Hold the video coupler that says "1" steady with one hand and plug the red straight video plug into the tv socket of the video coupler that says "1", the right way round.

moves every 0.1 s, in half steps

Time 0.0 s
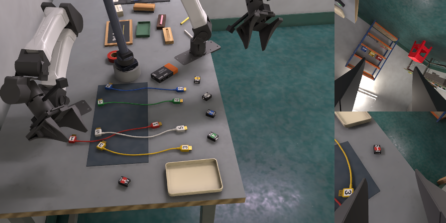C546 R437677395558561445461462416075 L572677493510553416586539534075

R500500500500500500467
R505500497493490508500
R516500491482474521500
R523500483468456533500
R529500478457444542500
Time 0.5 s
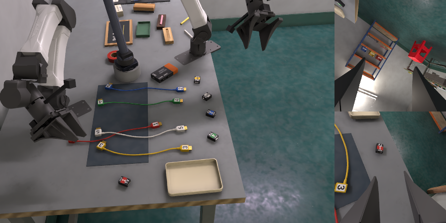C546 R440678394560563450486447417042 L572677493510553416586539534075

R531502474451438544500
R534504475450436545500
R533506473451438544500
R535506472449436544500
R535506472448434542500
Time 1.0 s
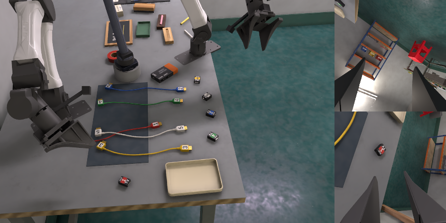C546 R448680389561567458550426455042 L572677493510553416586539534075

R535506472448434539500
R535508472447434537500
R535510472447434537500
R536512474447432536500
R538512473447432536500
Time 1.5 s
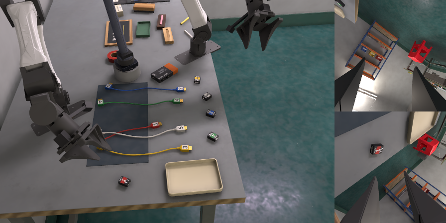C546 R456684385562571466579443524042 L572677493510553416586539534075

R537514471447432533500
R535514472446430531500
R536520474446430531500
R537524476448430530500
R532534480455438526500
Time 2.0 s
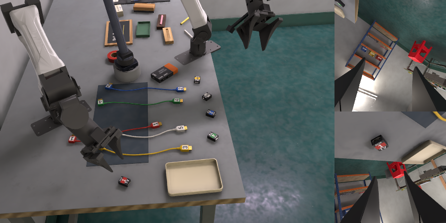C546 R464690380561574472555486582042 L572677493510553416586539534075

R520542487467454518500
R511536494481472510500
R503524501492488507500
hold
R499512503
